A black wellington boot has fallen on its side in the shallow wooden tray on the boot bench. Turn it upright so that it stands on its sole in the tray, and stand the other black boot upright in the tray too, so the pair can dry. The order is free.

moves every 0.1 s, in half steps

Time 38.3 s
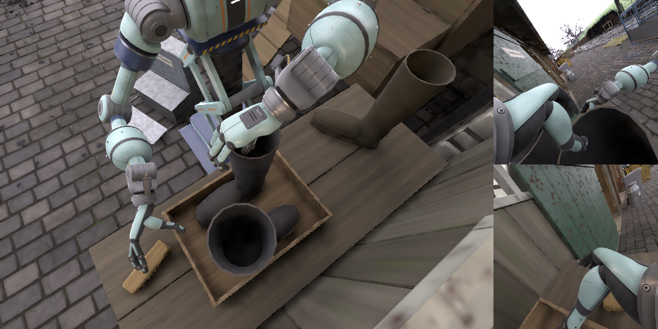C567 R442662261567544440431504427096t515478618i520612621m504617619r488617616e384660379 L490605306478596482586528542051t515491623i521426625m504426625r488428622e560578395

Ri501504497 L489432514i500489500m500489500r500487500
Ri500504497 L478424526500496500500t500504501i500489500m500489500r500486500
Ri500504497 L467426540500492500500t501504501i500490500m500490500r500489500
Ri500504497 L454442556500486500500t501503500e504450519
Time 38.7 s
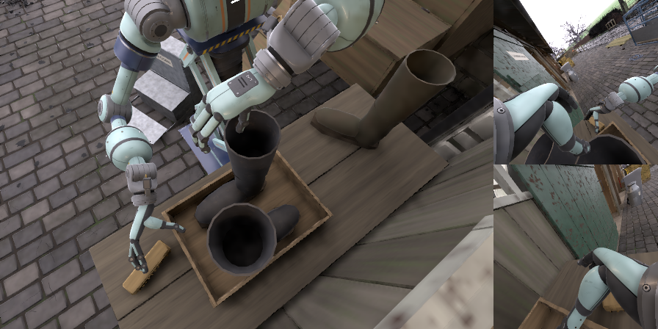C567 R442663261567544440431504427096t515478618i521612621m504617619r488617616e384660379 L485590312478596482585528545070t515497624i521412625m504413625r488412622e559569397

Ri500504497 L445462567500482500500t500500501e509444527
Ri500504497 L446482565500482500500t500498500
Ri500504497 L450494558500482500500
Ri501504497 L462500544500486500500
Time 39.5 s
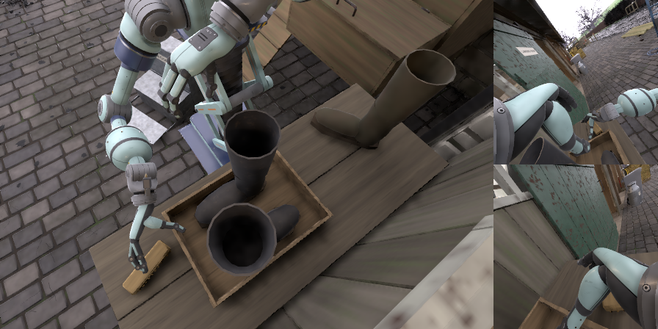C567 R442663261567544440431504427096t515478618i521612621m504617619r488617616e384660379 L472587327482596478576528559070t515495624i521411625m504411625r488411622e559550407

Ri500503497
Ri500503497
Ri500504497
Ri500504497
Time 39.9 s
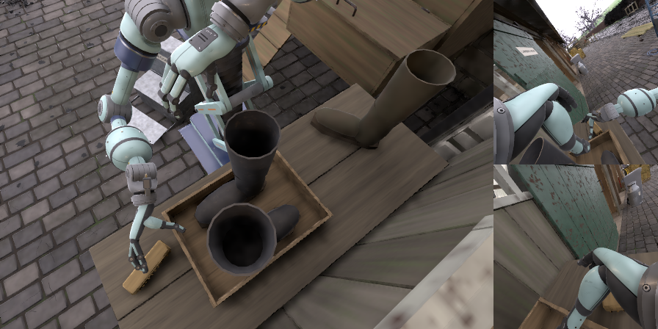C567 R442663261567544440431504427096t515478618i521612621m504617619r488617616e384660379 L472587327482596478576528559070t515495624i521411625m504411625r488411622e559550407

Ri500504497
Ri500504497
Ri500504497
Ri501504497
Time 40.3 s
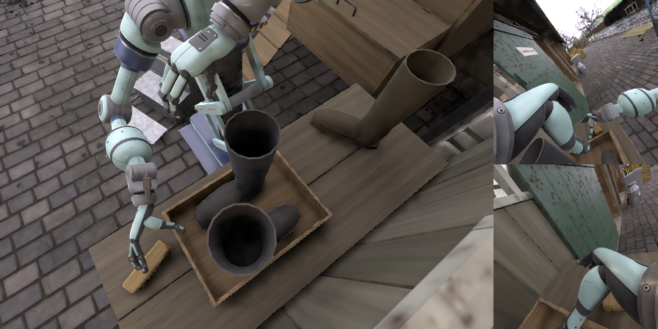C567 R442663261567544440431504427096t515478618i521612621m504617619r488617616e383660379 L472587326482596478576528559070t515495624i521411625m504411625r488411622e560550407

Ri501504497
Ri500504497
Ri500504497
Ri500504497
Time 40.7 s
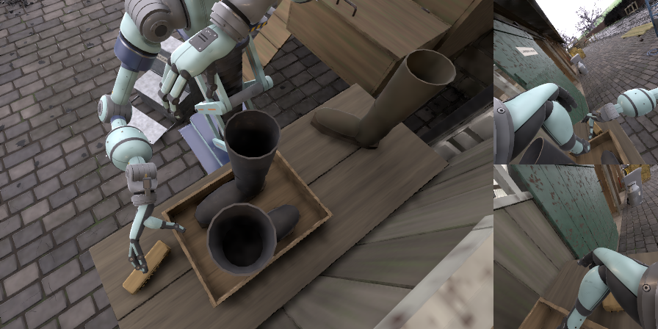C567 R442663261567544440431504427096t515478618i521612621m504617619r488617616e383660379 L472587326482596478576528559070t515495624i521411625m504411625r488411622e560550407

Ri500504497
Ri500503497
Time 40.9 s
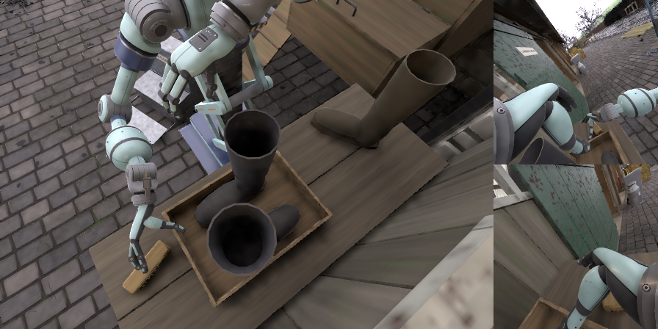C567 R442663261567544440431504427096t515478618i521612621m504617619r488617616e383660379 L472587326482596478576528559070t515495624i521411625m504411625r488411622e560550407

Ri500503497
Ri501504497
Ri501504497
Ri501504497
Ri500504497
Ri500504497
Ri500504497
Ri500504497
Ri500504497
Ri500504497
Ri500504497
Ri500504497
Ri500503497
Ri500503497
Ri501504497
Ri501504497
Ri501504497
Ri500504497
Ri500504497
Ri500504497
Ri500504497
Ri500504497
Ri500504497
Ri500504497
Ri500504497
Ri500503497
Ri501503497
Ri501504497
Ri501504497
Ri500504497
Ri500504497
Ri500504497
Ri500504497
Ri500504497
Ri500504497
Ri500504497
Ri500504497
Ri500504497
Ri501503497
Ri501503497
Ri500503497
Ri500504497
Ri500504497
Ri500504497
Ri500504497
Ri500504497
Ri501504497
Ri501504497
Ri501504497
Ri500504497
Ri500504497
Ri500504497
Ri500504497
Ri500504497
Ri500504497
Ri500504497
Ri500504497
Ri500504497
Ri501504497
Ri501504497
Ri500503497
Ri500503497
Ri500503497
Ri500504497
Ri500504497
Ri500504497
Ri501504497
Ri501504497
Ri501504497
Ri500504497
Ri500504497
Ri500504497
Ri500504497
Ri500504497
Ri500504497
Ri500504497
Ri500504497
Ri500504497
Ri501504497
Ri501504497
Ri500504497
Ri500503497
Ri500503497
Ri500503497
Ri500504497
Ri500504497
Ri501504497
Ri501504497
Ri501504497
Ri500504497
Ri500504497
Ri500504497
Ri500504497
Ri500504497
Ri500504497
Ri500504497
Ri500504497
Ri500504497
Ri501504497
Ri501504497
Ri500504497
Ri500504497
Ri500503497
Ri500503497
Ri500504497
Ri500504497
Ri501504497
Ri501504497
Ri501504497
Ri500504497
Ri500504497
Ri500504497
Ri500504497
Ri500504497
Ri500504497
Ri500503497
Ri500503497
Ri500504497
Ri501504497
Ri501504497
Ri501504497
Ri500504497
Ri500504497
Ri500504497
Ri500504497
Ri500504497
Ri500504497
Ri500504497
Ri500504497
Ri500503497
Ri500503497
Ri501503497
Ri501504497
Ri501504497
Ri500504497
Ri500504497
Ri500504497
Ri500504497
Ri500504497
done
